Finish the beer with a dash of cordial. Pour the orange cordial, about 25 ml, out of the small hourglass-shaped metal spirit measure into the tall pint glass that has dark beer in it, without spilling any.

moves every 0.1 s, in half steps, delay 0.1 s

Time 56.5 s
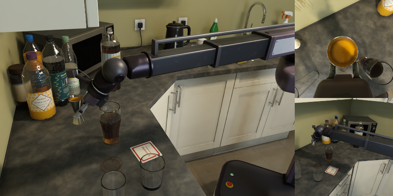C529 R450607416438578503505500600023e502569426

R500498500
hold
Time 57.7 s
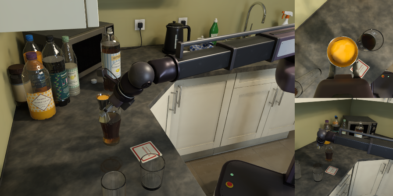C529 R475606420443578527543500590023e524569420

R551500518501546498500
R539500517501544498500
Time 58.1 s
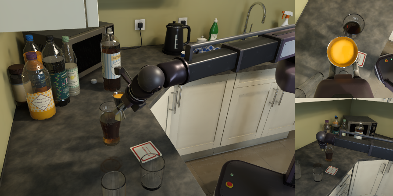C529 R484606423455577544570501571023e527569416

R504500512501528498500
R498502506498522499500
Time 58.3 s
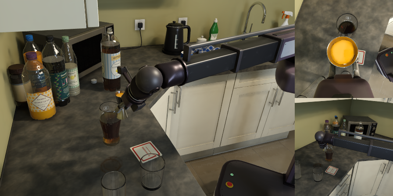C529 R484606425460577549578500563023e525569414

R498500506498516499500
R498498506500510500500
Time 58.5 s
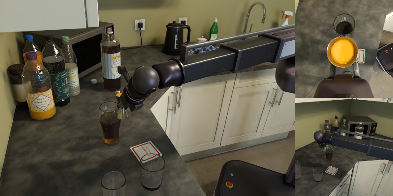C529 R484607425464578551582500558023e523569414

R498498503
hold
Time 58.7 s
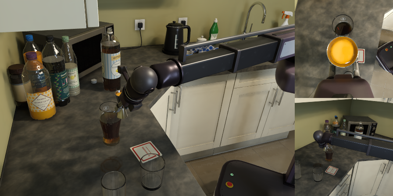C529 R484606426464578552583500556023e522569414

hold
hold
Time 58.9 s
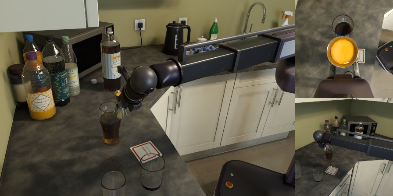C529 R484606426464578552583500556023e522569414

hold
hold
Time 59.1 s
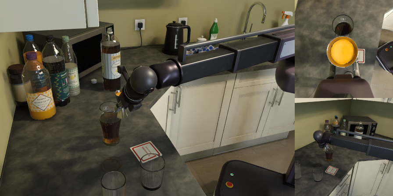C529 R484606426464578552583500556023e522569414

hold
hold
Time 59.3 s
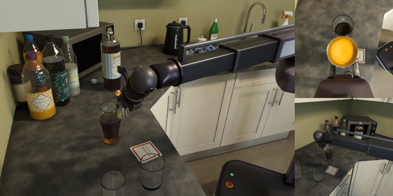C529 R484606426464578552583500556023e522569414

R497500505
R491500513
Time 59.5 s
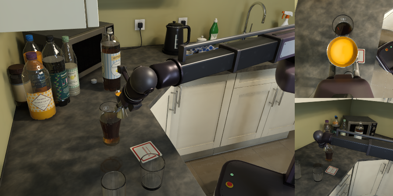C529 R484607426464578552583500556023e522569414

R484500523
R482502529499500497500
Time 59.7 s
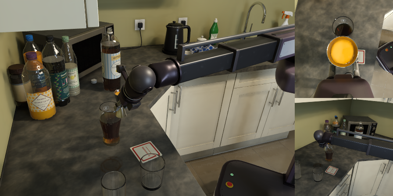C529 R482607429464578552583500556023e520569416

R486510524493500493500
R488518518483500489500
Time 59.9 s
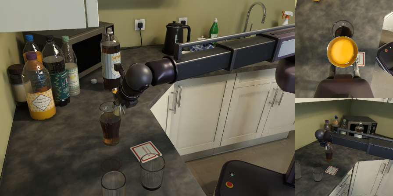C529 R480608431466580550583500556023e518569420

R489532517470500480500
R491540513457500471500
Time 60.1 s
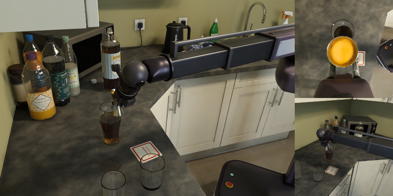C529 R479611433472587541583500556023e514568425

R495542507446500463500
R500532500439500458500
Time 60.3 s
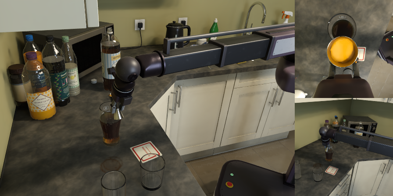C529 R478614434481594528583500556023e511568429

R505514493436500456500
R508494488434500455500
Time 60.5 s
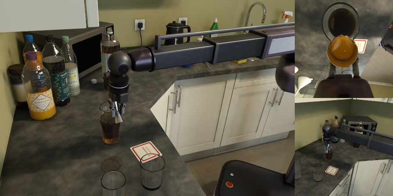C529 R479617433501600499583500556023e501569443

R509474487434500455500
R508454488434500455500
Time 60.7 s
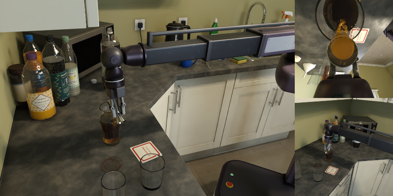C529 R480615432517595474583500556023e495568452

R505442493439500458500
R500438500447500464500
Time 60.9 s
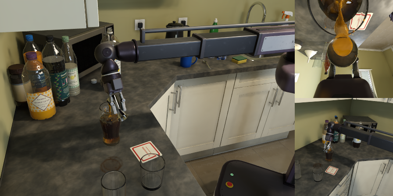C529 R480609431531583453583500556023e489568461

R499444502460500470500
R499456502471500478500
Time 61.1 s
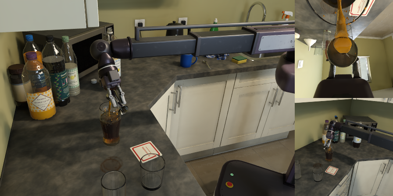C529 R480603431540570441583500556022e484568466

R499466502479500485500
R499472502483500489500
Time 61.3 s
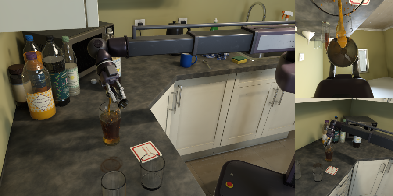C529 R480599431544563435583500556022e483568469

R499482502490500493500
R500490500495500497500
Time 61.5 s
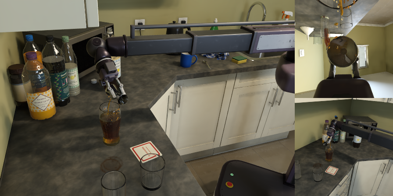C529 R480597432546558433583500556022e482568470

R501502498502500501500
R501516498510500507500
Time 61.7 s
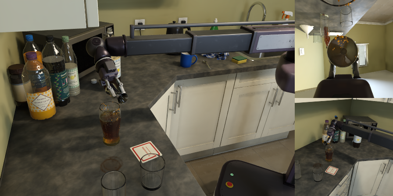C529 R480597432546558433583500556022e482568470

R502532497520500514500
R502544497530500520500
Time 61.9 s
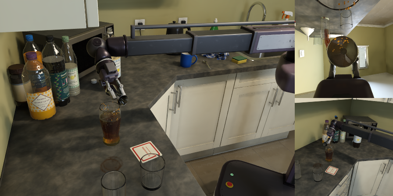C529 R480600431543565437583500556022e483568468

R502556497540500527500
R500560500548500533500
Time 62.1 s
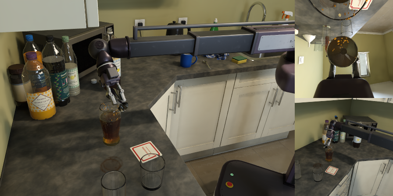C529 R480606431536577447583500556022e486568463

R503554502551496535500
R498546506552492538500
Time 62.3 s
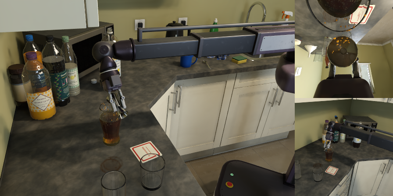C529 R480612431525590464582500557022e491568456

R498532506549486538500
R498520506547478537500
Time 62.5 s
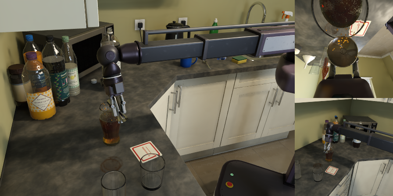C529 R480616432513598482579500561022e497568449

R493508500543470539500
R489498495539464539500
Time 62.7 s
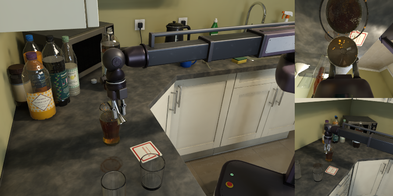C529 R479617432500600500572501570022e502568442

R482490488534460538500
R472482481531460540500
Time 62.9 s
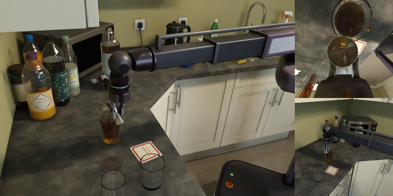C529 R477616431485598512560500580022e507568436

R461474468526460544500
R454468461523458545500
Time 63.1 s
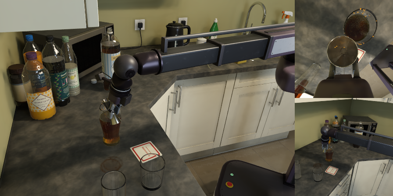C529 R473614428467593518547500588022e511568430

R438464460518456541500
R420466457510454536500
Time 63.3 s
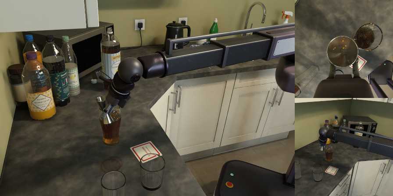C529 R467610423450585517532500595022e513569426

R418478464504458522500
R429488473502466511500
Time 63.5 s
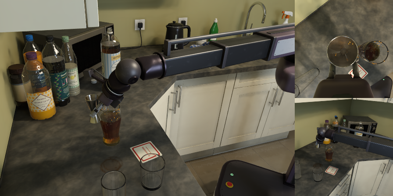C529 R458607419440579510516500599022e509569425

R449494482499478504500
R468498490499488502500
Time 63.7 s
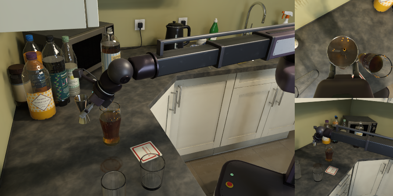C529 R452607417438578505507500600022e504569426

R484498499
hold
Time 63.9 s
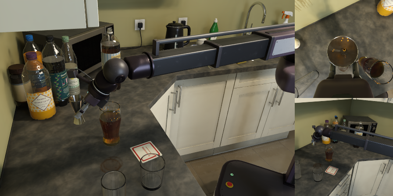C529 R450607416437578503505500600022e502569426

hold
hold
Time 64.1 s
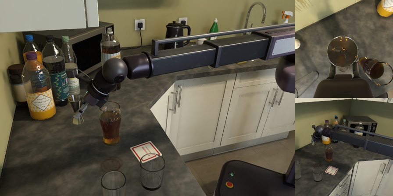C529 R450607416437578503505500600022e502569426

R500502500
R500510500e500510500
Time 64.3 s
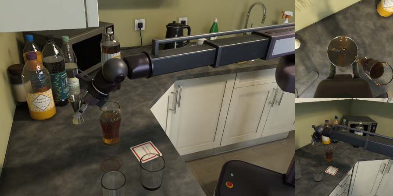C529 R450607416437578503505500600022e502569426

R501522498500498500500e500524500
R501536498e500536500
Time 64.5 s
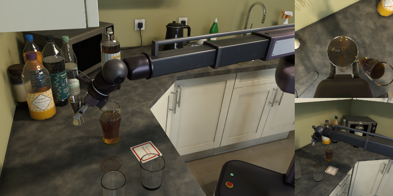C529 R450609416437578503504500600022e502571426

R500546500e498542499
R500554500e496544499
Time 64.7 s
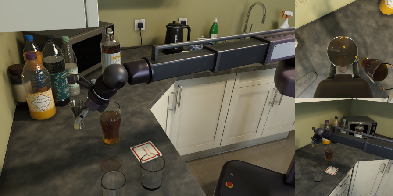C529 R450614416438578503504500600022e502576426

R500556500e493544500
R500554500e496544499
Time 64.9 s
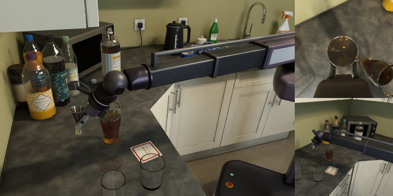C529 R450619416439579503504500600022e502581426

R500554500e497542501
R500552500e498544499
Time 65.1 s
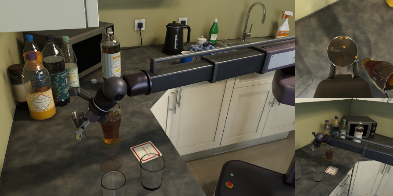C529 R450624416439579503504500600022e502586426

R500550500e500542500
R500552500e500542500
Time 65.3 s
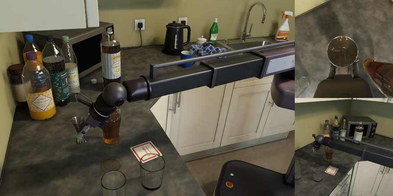C529 R450629416439579503504500600022e502591426

R500552500e498544499
R500552500e497544501
